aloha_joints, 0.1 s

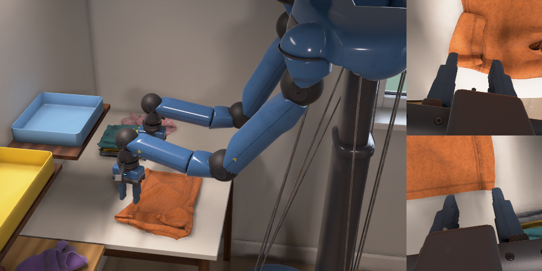R joints -6 20 85 0 -104 -80, 558 -166 78, 3 0 -100, 100 -7 3, 44. L joints -14 29 73 -1 -101 -94, 593 90 84, 2 1 -100, -95 31 -2, 41. Torso joints 697. Base. Camera 228 1590 1232, 7 -86 -51, -100 -8 0
[-0.246, 0.498, 1.275, -0.012, -1.755, -1.643, 0.43, -0.105, 0.349, 1.490, -0.003, -1.813, -1.394, 0.47, 0.697, 0.000, 0.000, 0.000]

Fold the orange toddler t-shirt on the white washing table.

[-0.243, 0.544, 1.201, -0.003, -1.734, -1.504, 0.46, -0.097, 0.392, 1.426, -0.002, -1.801, -1.410, 0.47, 0.697, 0.000, 0.000, 0.000]
